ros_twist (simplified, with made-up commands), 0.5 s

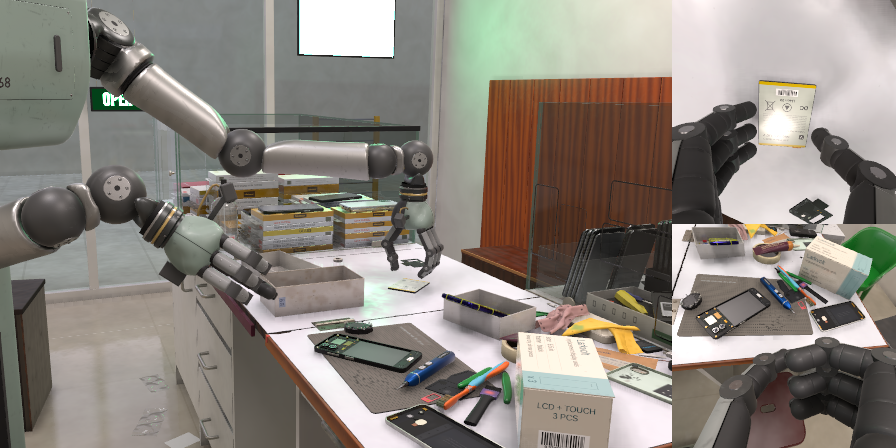R 598 -56 149, 72 40 -57, 60 -77 22, 0, tips 0 0 145, 23 11 108, 0 11 108, -23 11 108. L 643 518 46, -1 0 -100, -99 11 0, 53, tips 0 36 145, 23 -35 147, 0 -35 146, -23 -35 147. Camera 1013 -813 417, -37 91 -20, 92 38 1

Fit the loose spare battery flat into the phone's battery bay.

right_twist: {linear: {x: 0.000, y: 0.000, z: 0.000}, angular: {x: 0.00, y: 0.00, z: 0.00}}
right_gripper: {position: 0.000}
right_thumb: {thumb_x: 0.000, thumb_y: 0.000, thumb_z: 0.000}
right_index: {index_x: 0.000, index_y: 0.000, index_z: 0.000}
right_middle: {middle_x: 0.000, middle_y: 0.000, middle_z: 0.000}
right_ring: {ring_x: 0.000, ring_y: 0.000, ring_z: 0.000}
left_twist: {linear: {x: 0.003, y: -0.001, z: -0.060}, angular: {x: 0.00, y: 0.01, z: -0.02}}
left_gripper: {position: 0.053}
left_thumb: {thumb_x: 0.000, thumb_y: 0.000, thumb_z: 0.000}
left_index: {index_x: 0.000, index_y: 0.000, index_z: 0.000}
left_middle: {middle_x: 0.000, middle_y: 0.000, middle_z: 0.000}
left_ring: {ring_x: 0.000, ring_y: 0.000, ring_z: 0.000}
